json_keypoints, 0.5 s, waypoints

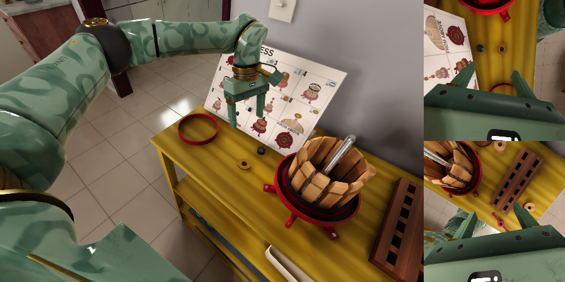R 446 -247 1042, 24 18 -95, 58 -82 -1, 80. L 553 195 948, -10 -20 -97, -88 47 0, 80. Base. Camera 147 43 1330, 55 37 -75, 55 -83 0
{"right": {"points": [417.2, -268.9, 1155.9, 417.0, -206.2, 1042.0, 475.0, -287.9, 1041.0]}, "left": {"points": [565.8, 218.8, 1064.5, 509.1, 218.1, 947.5, 597.5, 171.4, 947.7]}, "base": [0.0, 0.0, 0.000]}

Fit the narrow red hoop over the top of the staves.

{"right": {"points": [413.7, -334.6, 1244.7, 428.9, -276.6, 1129.3, 457.7, -372.5, 1128.3]}, "left": {"points": [511.4, 349.6, 1043.2, 460.7, 361.1, 924.1, 550.7, 317.5, 923.5]}}
